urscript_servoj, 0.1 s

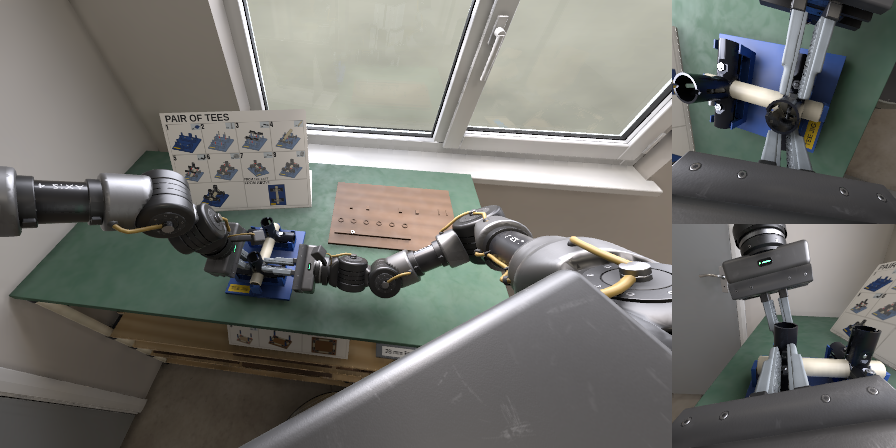R joints 44 36 -102 100 34 4 -148, 497 -25 82, 52 85 0, 82 -50 27, 10. L joints 98 7 -124 98 -44 -7 -123, 527 24 84, 17 -21 -96, -82 51 -26, 8. Torso joints 764. Base. Camera 120 -33 655, 57 -27 -77, -43 -90 0
servoj([0.7643, 0.6242, -1.7758, 1.7396, 0.5870, 0.0634, -2.5807]) # right
rq_move(231) # right
servoj([1.7114, 0.1157, -2.1585, 1.7123, -0.7745, -0.1139, -2.1477]) # left
rq_move(236) # left
set_torso([0.764])
set_base([0.000, 0.000, 0.0000])

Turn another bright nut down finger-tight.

servoj([0.7224, 0.6312, -1.6936, 1.7355, 0.5228, 0.0823, -2.0540]) # right
rq_move(234) # right
servoj([1.7093, 0.1141, -2.1597, 1.7104, -0.7742, -0.1147, -2.1485]) # left
rq_move(254) # left
set_base([0.000, 0.000, -0.0001])
